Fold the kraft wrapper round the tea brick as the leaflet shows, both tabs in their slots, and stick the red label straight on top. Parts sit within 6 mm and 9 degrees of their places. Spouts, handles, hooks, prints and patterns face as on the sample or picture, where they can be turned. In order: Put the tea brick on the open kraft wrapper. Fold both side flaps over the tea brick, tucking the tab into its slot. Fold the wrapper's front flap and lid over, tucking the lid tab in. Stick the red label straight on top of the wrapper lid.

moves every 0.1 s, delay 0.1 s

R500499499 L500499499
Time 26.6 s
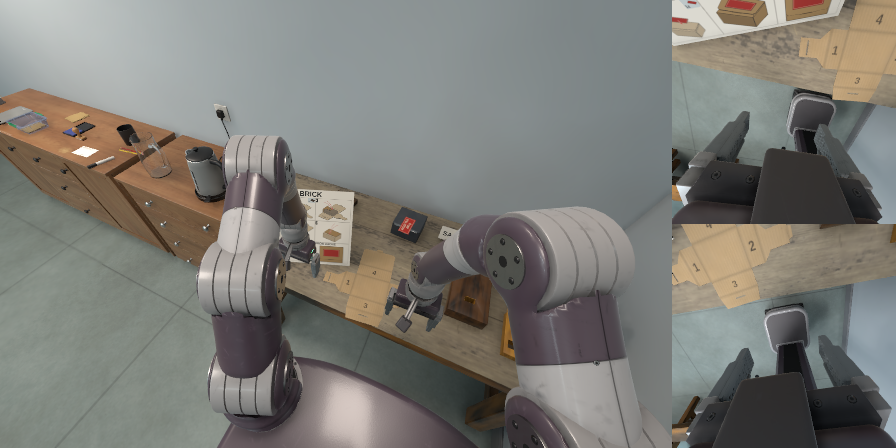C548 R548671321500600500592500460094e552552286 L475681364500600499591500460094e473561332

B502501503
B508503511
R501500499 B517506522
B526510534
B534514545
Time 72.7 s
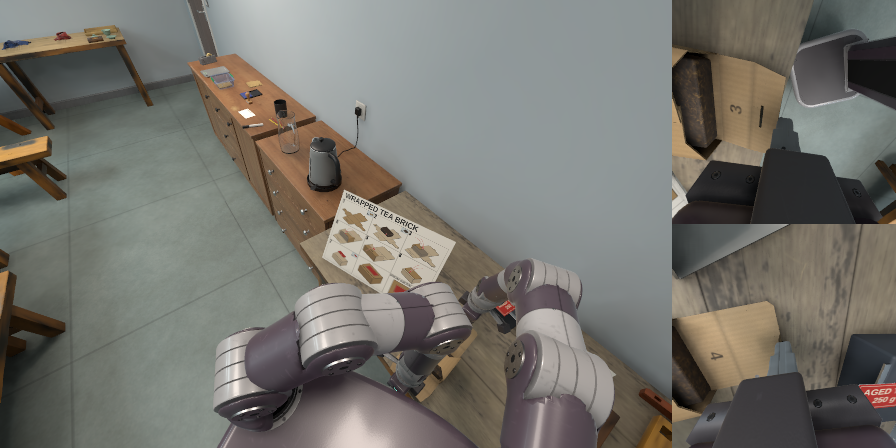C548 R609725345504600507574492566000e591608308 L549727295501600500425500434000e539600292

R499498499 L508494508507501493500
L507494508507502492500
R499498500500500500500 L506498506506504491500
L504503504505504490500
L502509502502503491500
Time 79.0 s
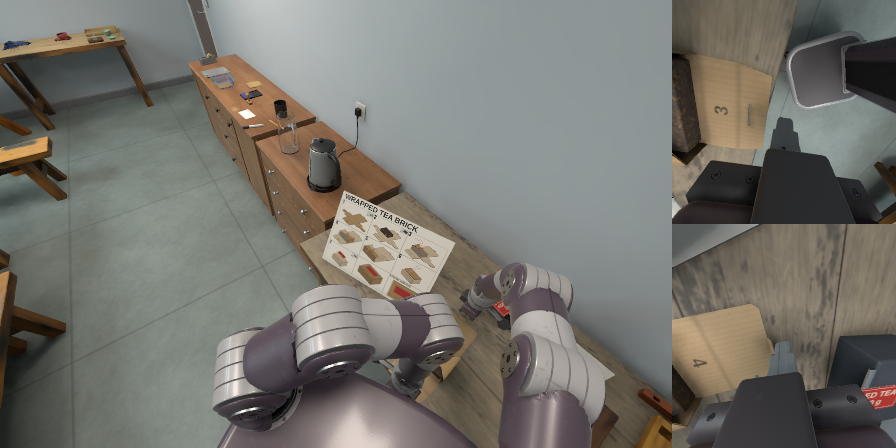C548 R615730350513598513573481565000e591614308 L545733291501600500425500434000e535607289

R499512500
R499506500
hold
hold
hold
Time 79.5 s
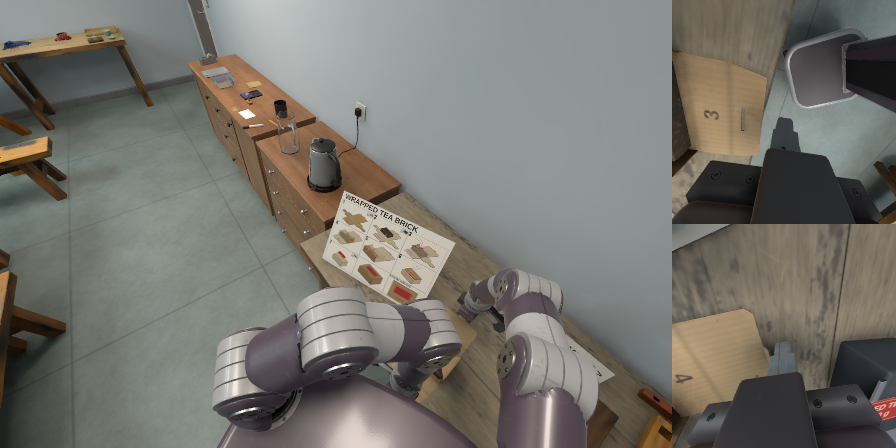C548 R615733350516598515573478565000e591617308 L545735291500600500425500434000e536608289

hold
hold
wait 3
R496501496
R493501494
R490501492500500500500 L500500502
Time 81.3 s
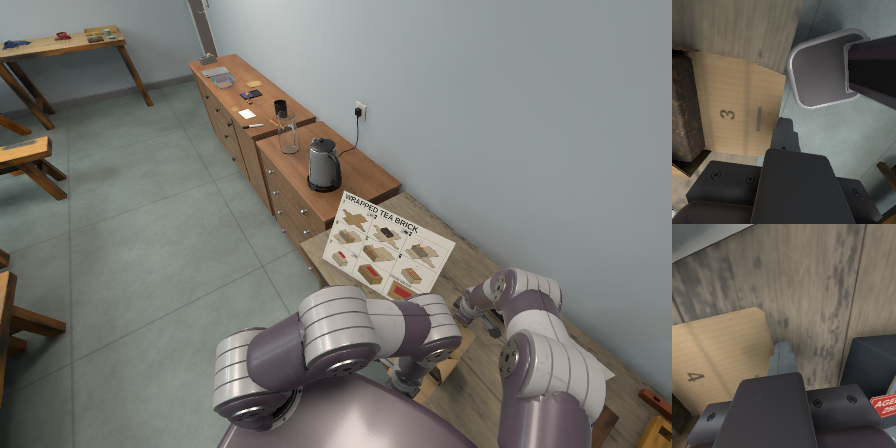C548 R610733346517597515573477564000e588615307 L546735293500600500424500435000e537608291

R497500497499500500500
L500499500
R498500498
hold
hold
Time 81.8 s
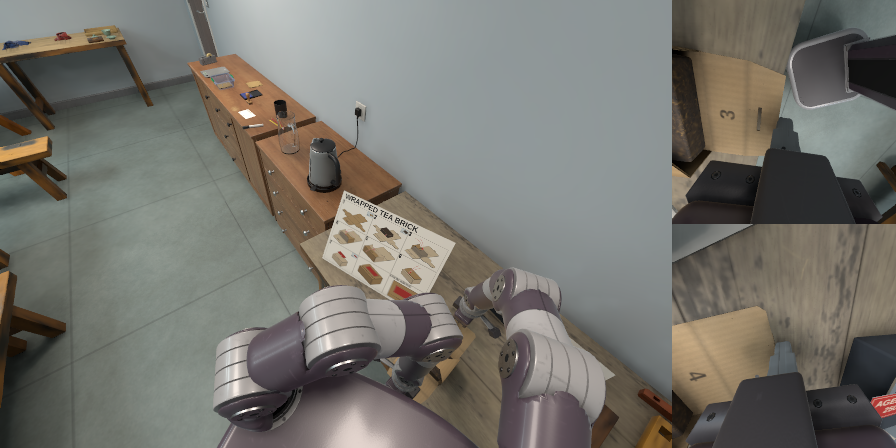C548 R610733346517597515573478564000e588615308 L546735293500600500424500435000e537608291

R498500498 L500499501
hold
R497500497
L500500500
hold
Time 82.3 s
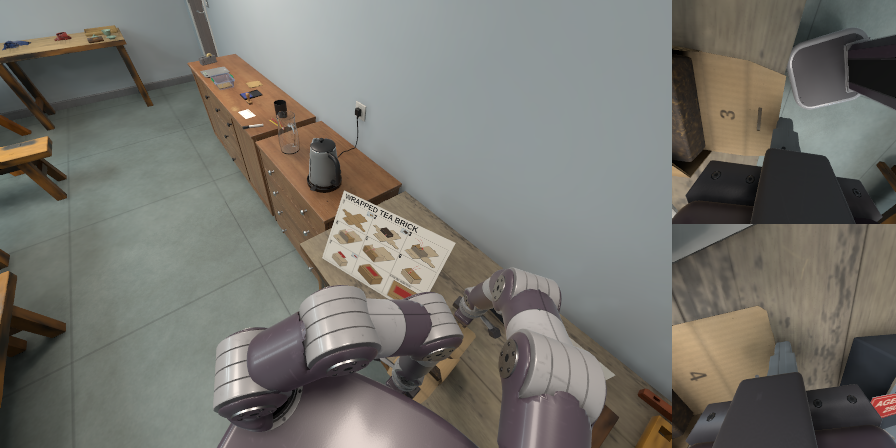C548 R610733346517597515573477564000e587614307 L546735293500600499424500435000e537608291

hold
hold
L501499501
hold
R496500497
hold
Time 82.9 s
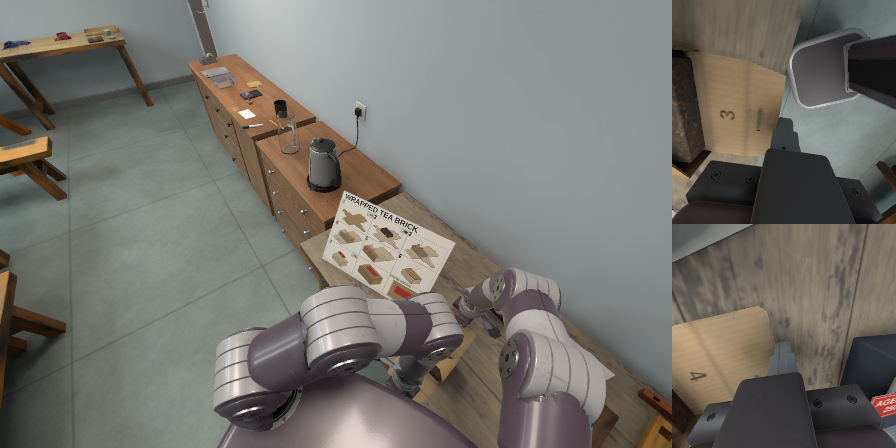C548 R610733346517597515573477564000e587615307 L546735293500600499424500435000e538608292

hold
L501498501
L501496501
L502493501
L502490501
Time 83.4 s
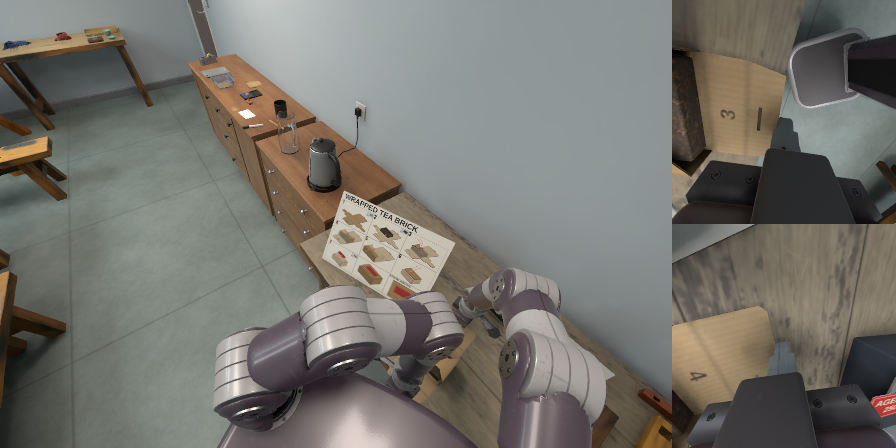C548 R610733346517597515573477564000e587615307 L546734293500600499424499435000e538607292

L503488502
L503487502
R497498497 L505488504
R497496497 L506490505
R498493496497500503500 L505494504
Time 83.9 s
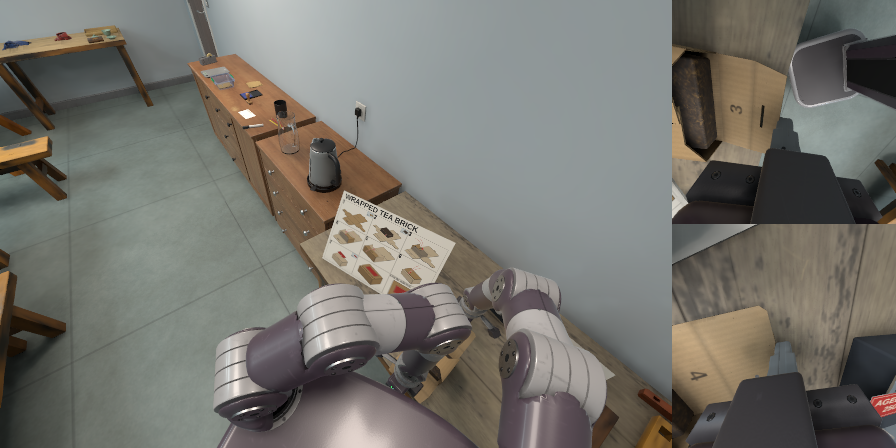C548 R610732346517597515573477564000e587614307 L547728295500600499424499435000e539601293

R497491495495500505500 L504497502501500499500
R496489495493500507500
R494487495493500509500
R493489494494500507500 L502499501
R494493495496500504500
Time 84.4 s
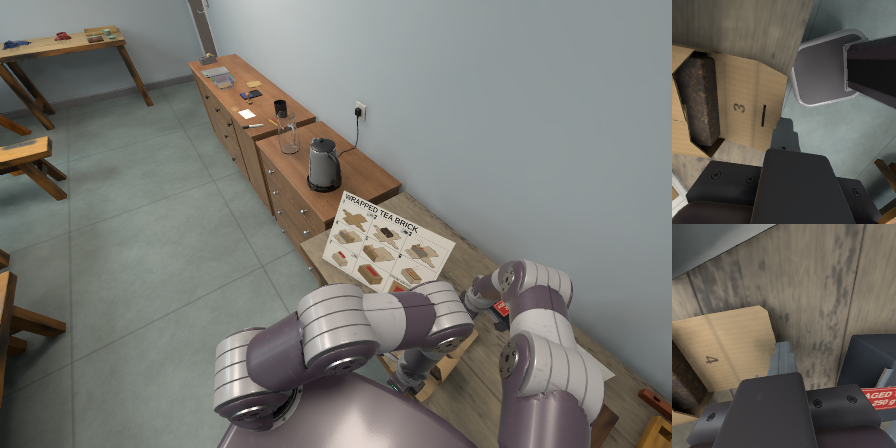C548 R609727346507600507575491566000e590609309 L548728295500600500424500434000e539601293

R495497495
hold
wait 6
L503499502
hold
hold
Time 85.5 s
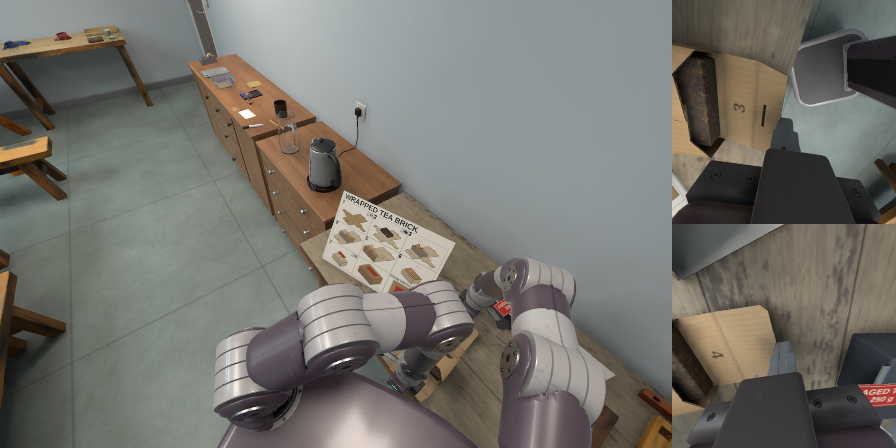C548 R609726345506600506575492566000e590608309 L548728295500600500424500434000e539601293

hold
hold
R496500496498500502500 L508498502502500496500e501499500
R496500496498500503500e501502501 L511497507505500493500e502498498
R496500496 L513494511508502491500
L513493515510503489500
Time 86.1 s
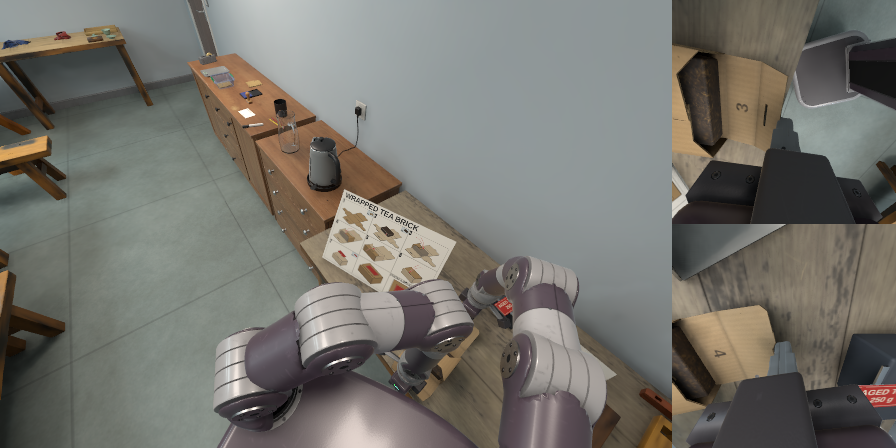C548 R609724345505600505575493566000e591606309 L549726296502600502424503435000e537599292

L514494514511505485500
L511500510509505484500
L504508504504503488500
L501513501499501493500
L501509500495500497500e488514505
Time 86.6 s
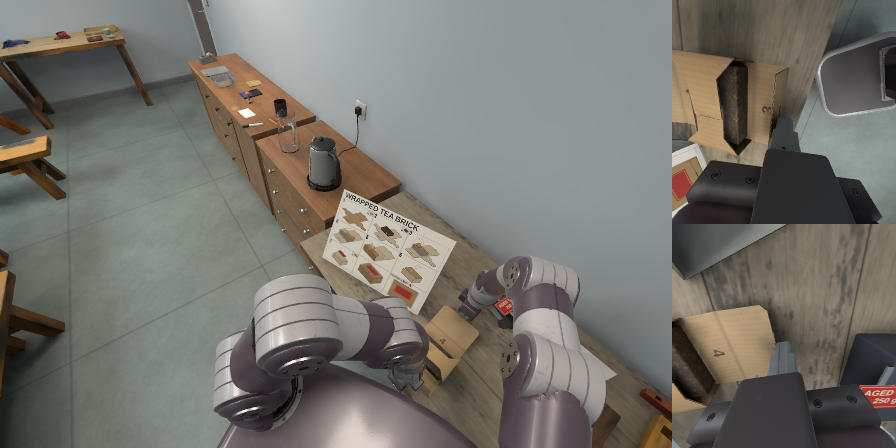C548 R609724345504600504575494566000e591607309 L554728300522597511424525440000e518606288

R499500499 L502501501492499500500e521495517
L503493502487499501500
L507489504482498500500
R499500499 L513484511478498497500
L515475518477499495500
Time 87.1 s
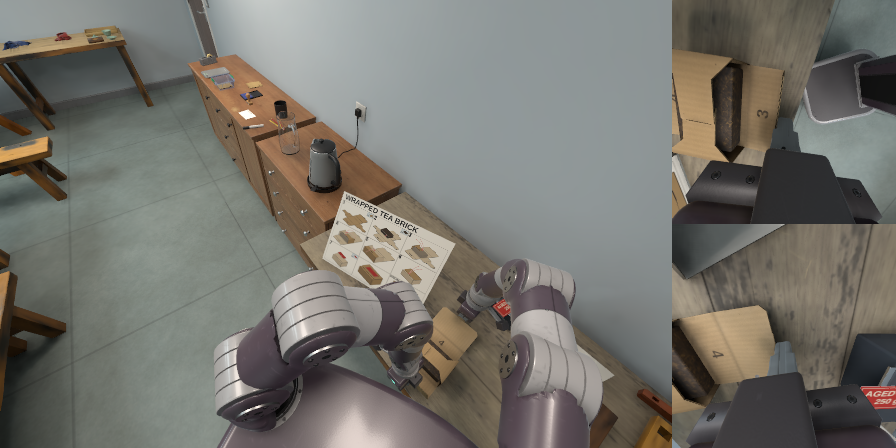C548 R609727345504600504575494566000e591609309 L555728300519598490424509435000e531603301

L513476518477500492500
L511481515479501489500
L512489514483500487500
L512494513486500487500
L510497511487500489500
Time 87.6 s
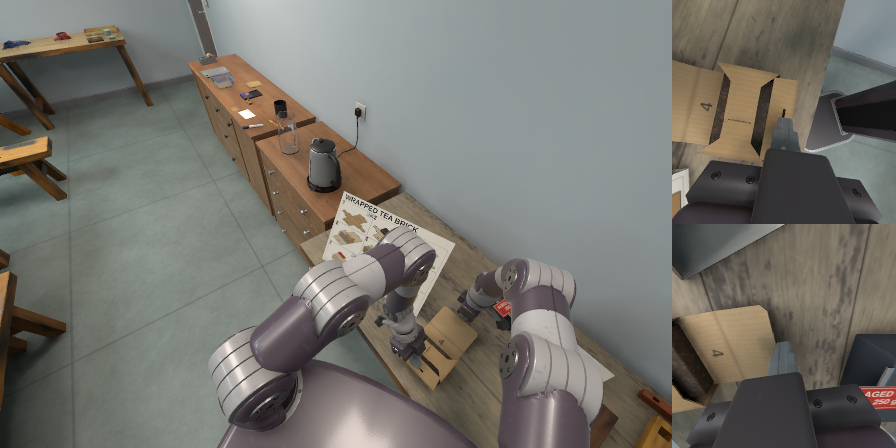C548 R609727344504600504575495566000e591609309 L562720307536584459424500435000e531603323

L507499509488500490500
L504500505492500492500
L502502503496499495500
R497496498 L501502502499499498500
R495492496
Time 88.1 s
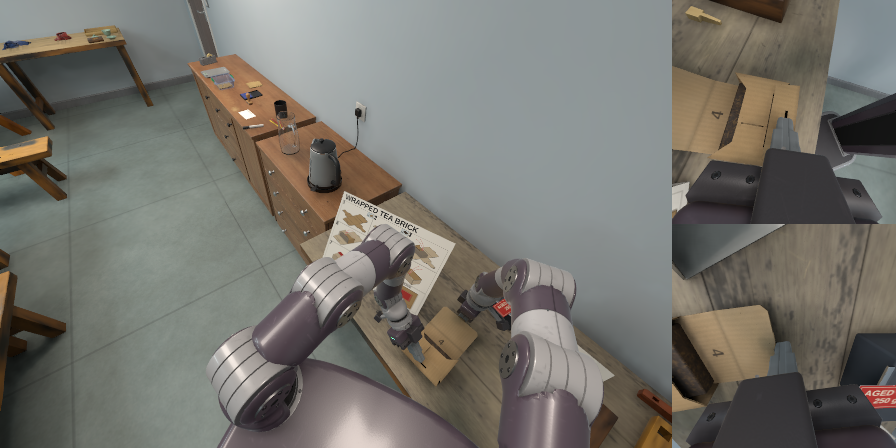C548 R609726345504600504575494566000e591609309 L564720310545572448424500435000e527610330

R493487493496500504500
R489485490491500509500
R487484488491500510500
R485485487493499509500e501495498 Le505501504
R484488486494499507500
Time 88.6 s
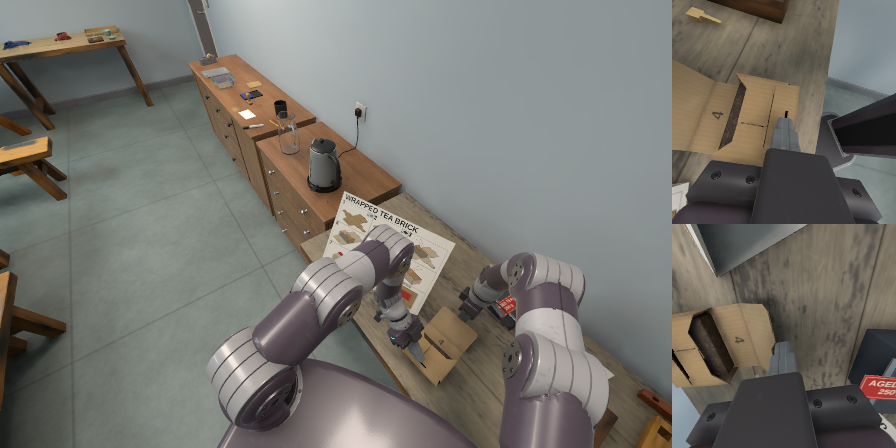C548 R604719341493600494575509566000e592603308 L564719310545572448424500435000e527610331

R483491485495500505500
R484495486496500504500
R486500488496500505500
R490507491494500507500
R492512493494500507500
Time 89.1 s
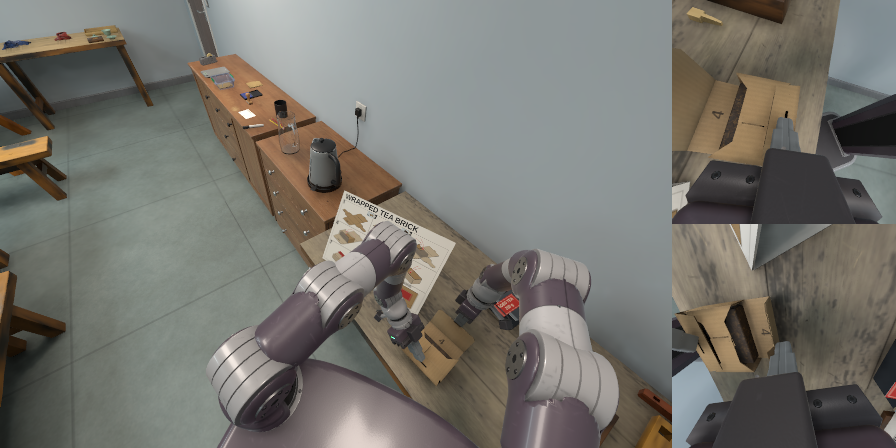C548 R597717334483598486573522564000e591602308 L565719310545573448424500435000e528609331

R491507492496500508500
R488497490498502509500
R483488485502502509500
R479485481505503507500
R476488479506503506500
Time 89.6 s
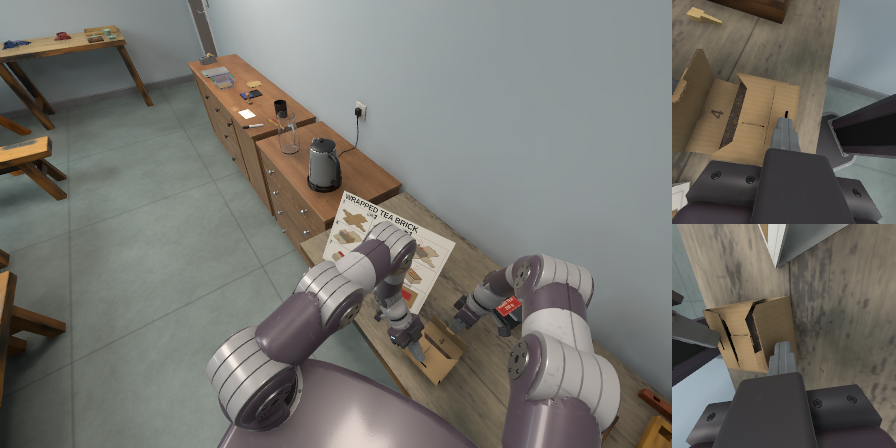C548 R590716328469594486571532562000e593600306 L564719310545572448424500435000e528609331

R474494478506503506500
R475500479506503506500
R478505481505503506500
R484507485503502504500
R490505490
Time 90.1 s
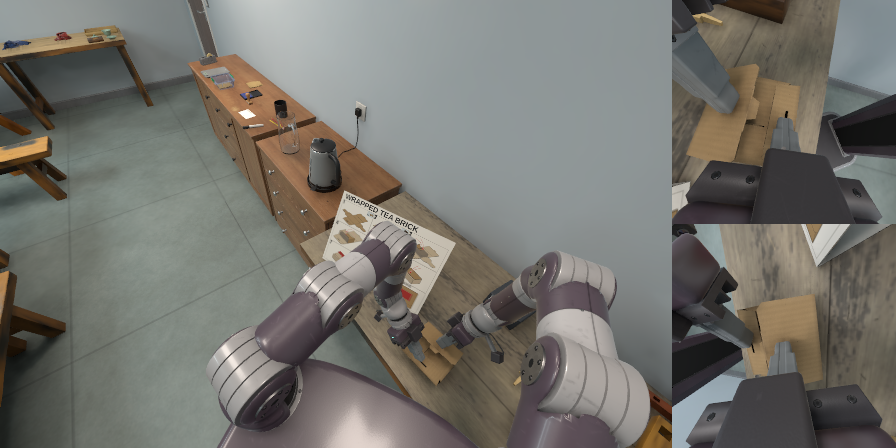C548 R579716318460592497571533562000e593596303 L564719310545573448424500435000e528609331

R494503495
hold
hold
hold
hold
hold
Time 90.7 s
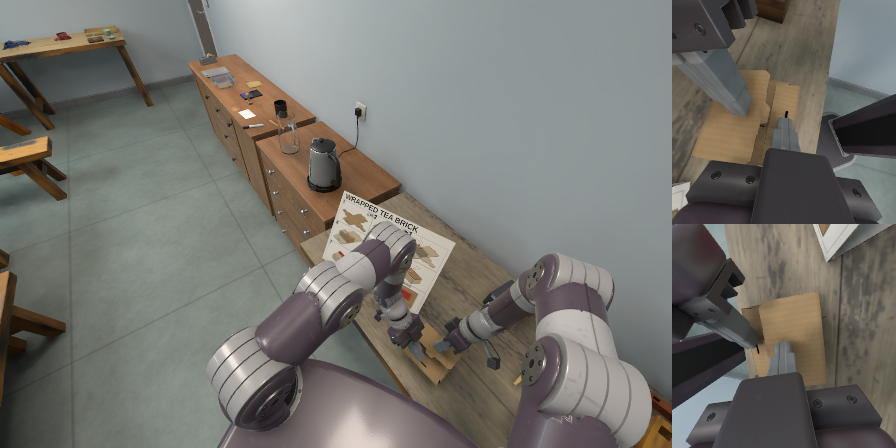C548 R578717317460592497571533562000e593596303 L564719310545573448424500435000e528609331

R501498501 L496497498504501500500
R503496503 L492491496507502500500
R505494504 L488490491509501500500
R505494504 L486492487511500500500
R505495504 L483497483513499499500
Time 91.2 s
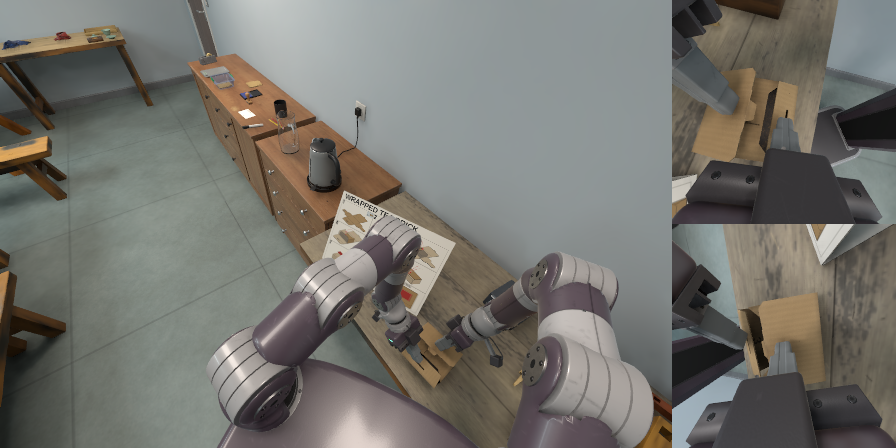C548 R579715318460592497571533562000e593595302 L560716307544578456423508436000e529601327

R504496503 L481501483513499499500
L481506484512499498500
L484509487512499497500
R499500500 L488512491511499497500
L492513494509499498500
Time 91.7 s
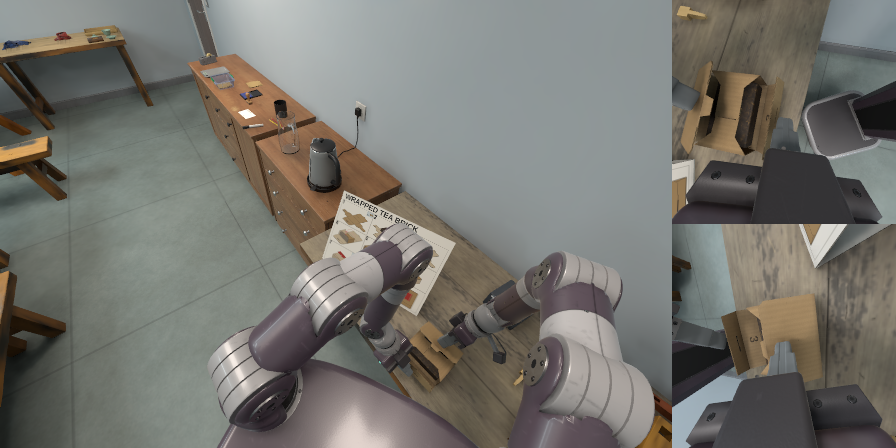C548 R581714319460592497571533562000e594594302 L552719300548584475425524438000e531602320

L496512497505499499500
L498511499
hold
L500502500
hold
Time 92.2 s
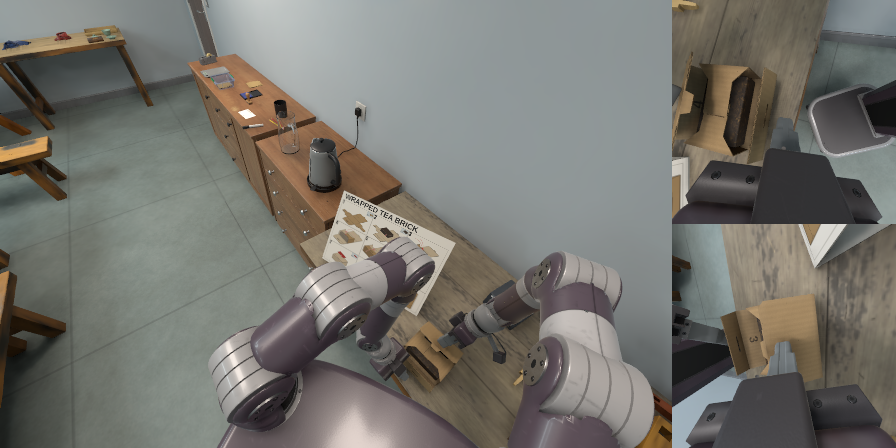C548 R581714319460592497571533562000e594594302 L551724299549585479426527439000e533606318

hold
hold
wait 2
L502497501499500501500
L505496503498500502500
L505497504
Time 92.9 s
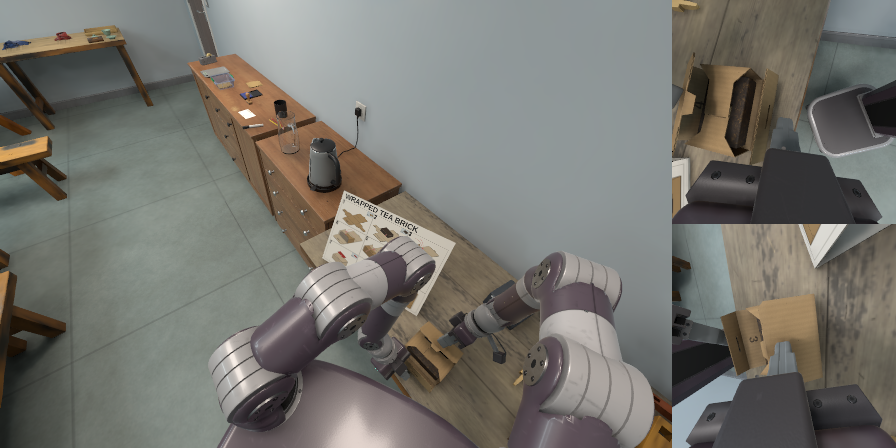C548 R581714319460592497571533562000e594594302 L552723300547585478426525438000e533605319

L504498504499500501500
L505496505496501501500
L507492506492501501500
L509490508490501501500
L511491510490501501500
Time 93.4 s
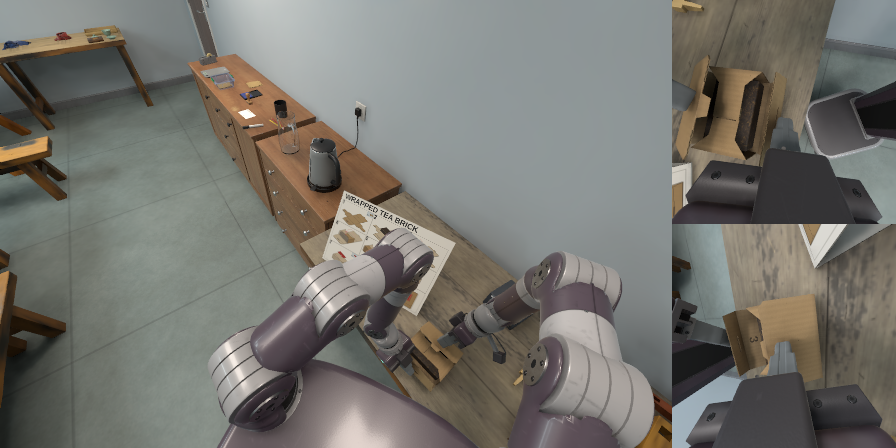C548 R581714320460592497571533562000e594594302 L556720303545583469424518437000e531603323

L512493511490501501500
L512496511490501501500
R496501497 L510499510490501501500
R493503494 L508501509490501501500
R491505493 L505502506491500501500
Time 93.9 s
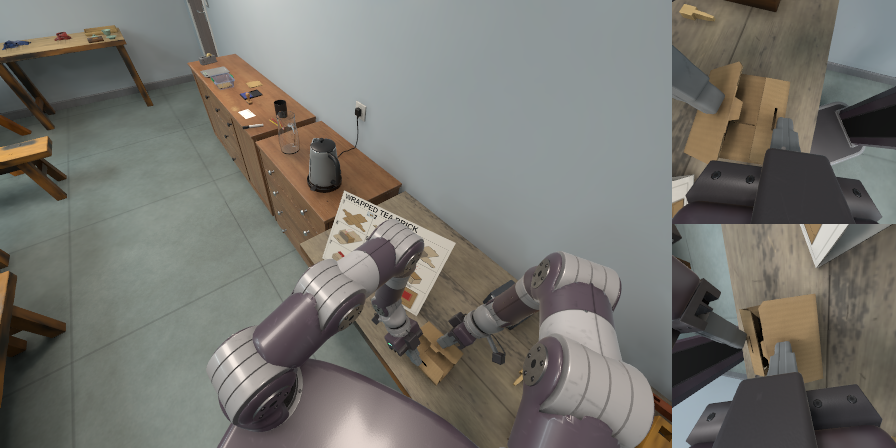C548 R580715318460592497571533562000e593595302 L562719308543577453423505437000e529605329

R491505493 L503503504493500500500
R492504494 L500503502496499500500
R494503495 L499504501498499500500
hold
hold
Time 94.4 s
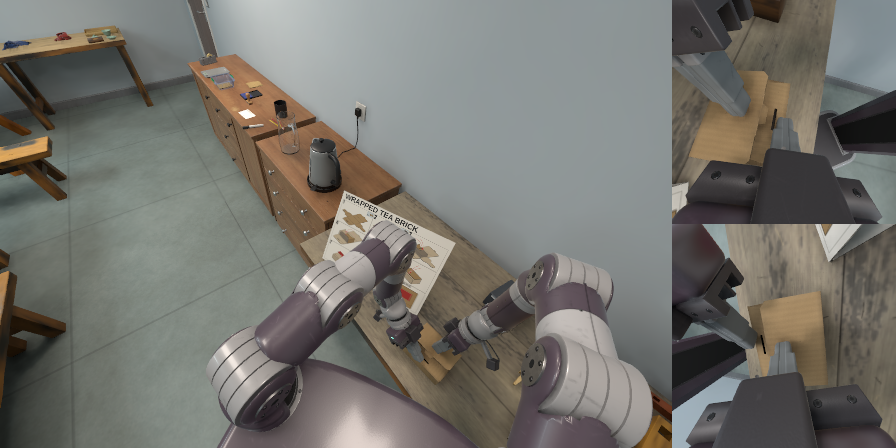C548 R577717316460592497571533562000e592596303 L563719310544572447423500436000e527609331

L499504500501500500500
R499500500
hold
hold
hold
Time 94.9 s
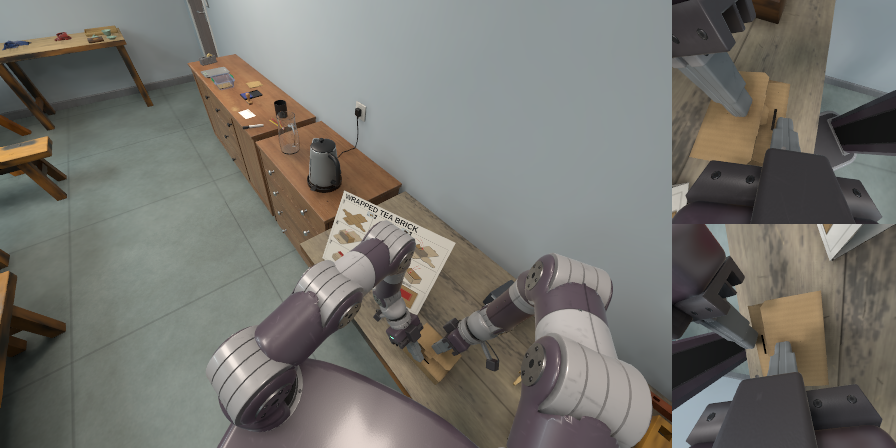C548 R577717316460592497571533562000e592596303 L563719310544572447423500436000e527609332

hold
R500499501
hold
R499500501
hold
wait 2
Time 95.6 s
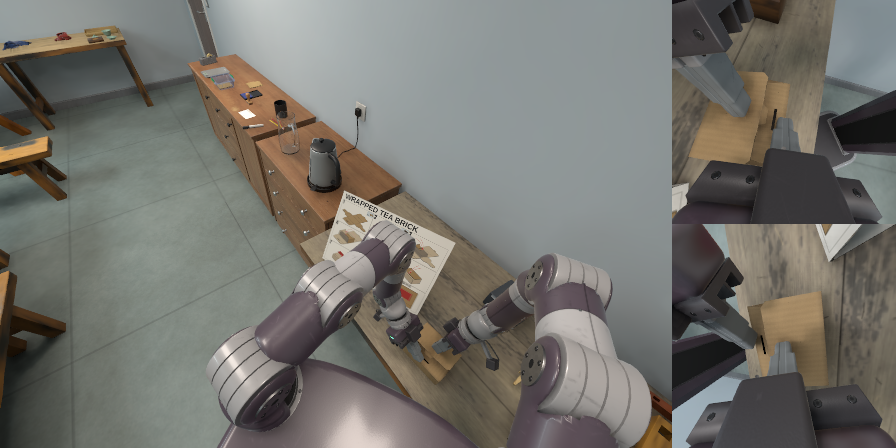C548 R577717317460592497571533562000e592596303 L563719310544572447423500436000e527609332

hold
hold
L500504501
L502504503
hold
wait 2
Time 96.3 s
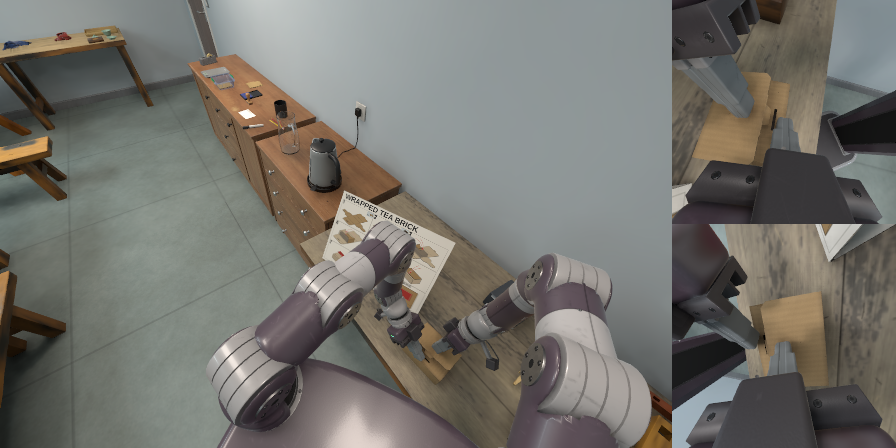C548 R577717317460592497571533562000e592596303 L564719310544572447423500436000e527609332

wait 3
R497500498
R496500497
R496500497
R496501498
R497501498
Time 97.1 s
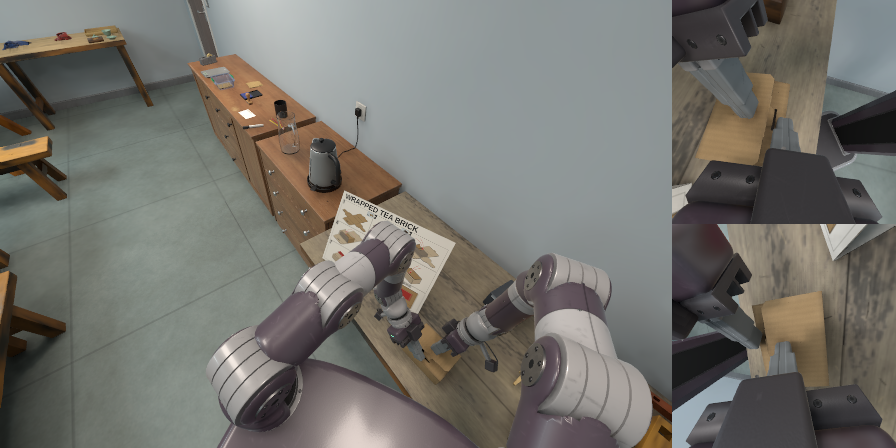C548 R575718315460592497571533562000e592596303 L564719310544572447423500436000e527609332

hold
hold
L499504500
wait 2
R499500500
R500501500
R500502500
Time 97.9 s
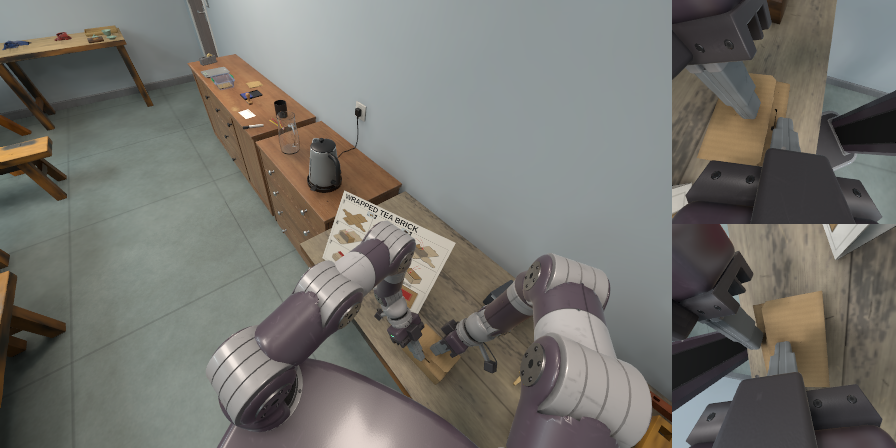C548 R575718315460592497571533562000e592597303 L564719310544572447423500436000e528609332

R499502500
R498502499
R497502498
hold
hold
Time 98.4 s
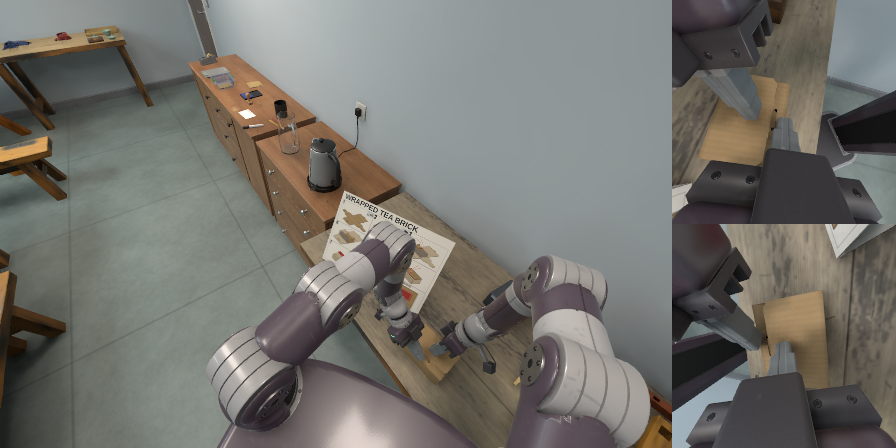C548 R575719315460592497571533562000e591598303 L564719310544572447423500436000e528609331

hold
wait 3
R498500499
R497501498
R497502498
R497502499
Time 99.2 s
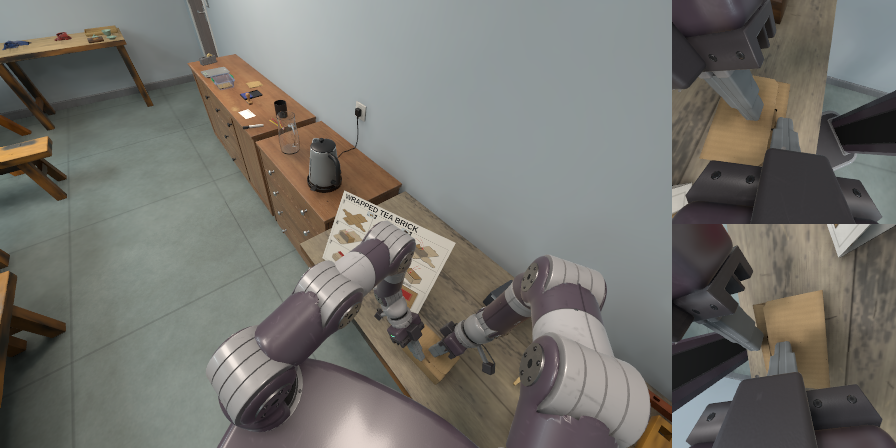C548 R574719314460592497571533562000e591598303 L564719310544572447423500436000e528609331

R497502498
R496503498
hold
R496503498500500501500
hold
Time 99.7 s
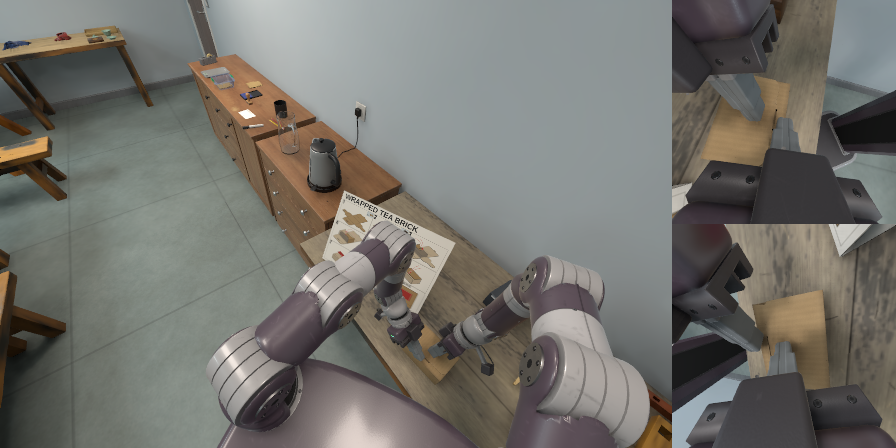C548 R574720314461592497571532562000e591598303 L564719311544572447423500436000e527609332

hold
R497499498
R497496498
R497497498
hold
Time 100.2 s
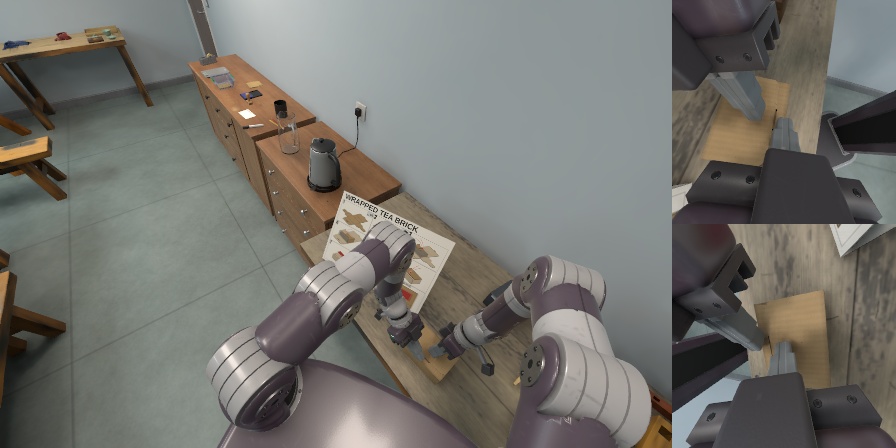C548 R574719314460592497571533562000e591597303 L564719310544572447423500436000e528609331

hold
hold
hold
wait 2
R504487499499501499500 L495493501
R508476498498504496500 L488482504501499501517
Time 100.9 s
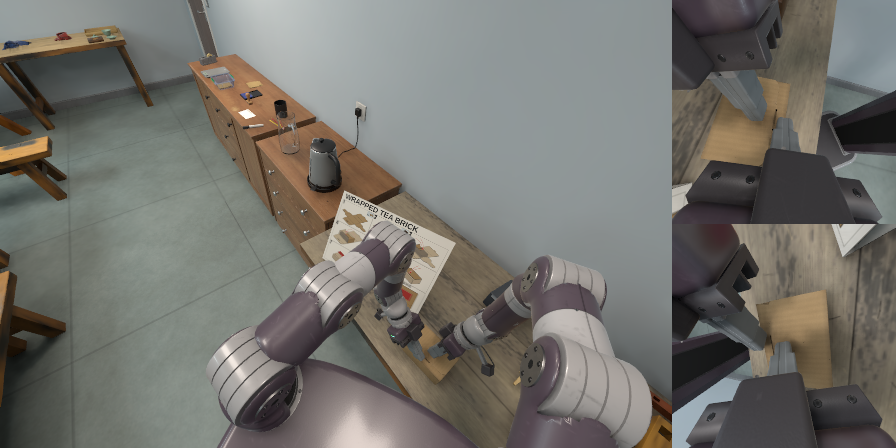C548 R574717313460592497572533561000e591596302 L563718310544573447423500436000e527608331

R509475495494512488500 L474477510503496505500
R507481490489519482510 L459480515505493509534
R505486490489521481506 L456485517506492511500
R505489493490520483500 L459489516505492511500
R508491495491520484512 L462491516505492511523
